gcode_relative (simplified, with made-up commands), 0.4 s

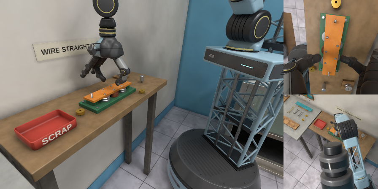R 709 -15 75, -1 0 -100, 68 -74 0, 54, tips 0 -40 162, 30 125 157, 0 37 164, -30 125 157. Camera 785 585 307, -31 -85 -43, -95 32 4

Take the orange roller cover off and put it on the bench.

G91 G1 X2.3 Y0.9 Z-0.2 A-0.2 B0.2 C-2.5 S54.7
